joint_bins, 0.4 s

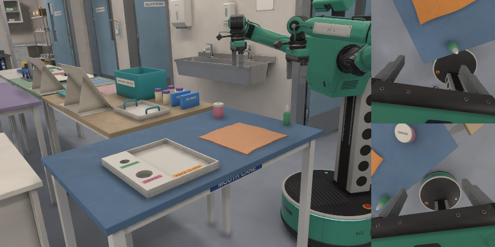R joints 112 16 -90 85 -70 97 -110, 578 -5 1067, 0 0 -100, 0 -100 0, 110. L joints 144 69 -123 119 114 -98 46, 442 368 1047, 0 0 -100, 0 -100 0, 110. Torso joints 519. Base. Camera 1038 1596 1298, -10 -95 -31, -99 13 -6

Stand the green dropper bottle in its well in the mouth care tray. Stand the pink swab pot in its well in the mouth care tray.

114 110 118 100 115 116 141 195 101 117 129 151 113 160 110 149 128 128 128 128
